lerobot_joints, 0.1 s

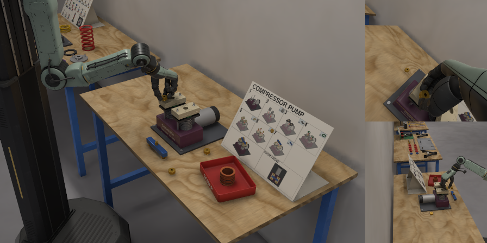R joints -17 -6 117 26 -84 -42, 433 212 190, -1 0 -100, 47 88 0, 18, tips 20 38 148, 31 74 150, 8 76 150, -13 48 74. Torso joints 829. Base. Camera 1029 -1315 1103, -27 80 -54, 95 31 -1
{"j1.pos": -16.7, "j2.pos": -5.9, "j3.pos": 116.6, "j4.pos": 25.5, "j5.pos": -83.7, "j6.pos": -41.7, "grip.pos": 15, "thumb_x.pos": 19.5, "thumb_y.pos": 38.3, "thumb_z.pos": 148.0, "index_x.pos": 31.3, "index_y.pos": 73.9, "index_z.pos": 149.7, "middle_x.pos": 8.2, "middle_y.pos": 76.4, "middle_z.pos": 150.2, "ring_x.pos": -13.4, "ring_y.pos": 48.4, "ring_z.pos": 74.3, "t1.pos": 828.9, "forward.pos": 0.0, "left.pos": 0.0, "turn_left.pos": 0.0}

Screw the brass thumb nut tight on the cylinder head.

{"j1.pos": -21.1, "j2.pos": -9.6, "j3.pos": 120.0, "j4.pos": 15.1, "j5.pos": -76.3, "j6.pos": -23.8, "grip.pos": 3, "thumb_x.pos": 21.4, "thumb_y.pos": 54.0, "thumb_z.pos": 143.2, "index_x.pos": 29.6, "index_y.pos": 65.2, "index_z.pos": 147.1, "middle_x.pos": 7.8, "middle_y.pos": 65.7, "middle_z.pos": 146.4, "ring_x.pos": -13.4, "ring_y.pos": 48.9, "ring_z.pos": 71.3, "t1.pos": 828.9, "forward.pos": 0.2, "left.pos": -0.1, "turn_left.pos": 0.0}
